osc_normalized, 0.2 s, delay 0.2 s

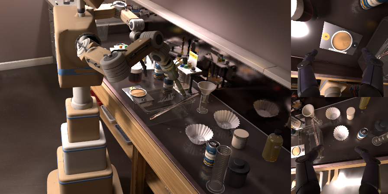R 415 -419 370, 54 17 -82, 3 -98 -18, 84, tips 0 -51 146, 0 50 146. L 378 181 155, 6 -11 -99, 55 -82 13, 121, tips 0 70 146, 0 -68 147. Base. Camera -128 -1611 1059, 26 82 -50, 96 -27 7

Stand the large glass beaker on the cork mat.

[-0.001, 0.000, 0.000, 0.000, 0.000, 0.000, -0.34, 0.000, 0.000, 0.000, 0.000, 0.000, 0.000, 0.051, 0.314, 0.052, 0.077, -0.143, -0.248, -0.94, 0.000, 0.000, 0.000, 0.000, 0.000, 0.000, 0.000, 0.000, 0.000]
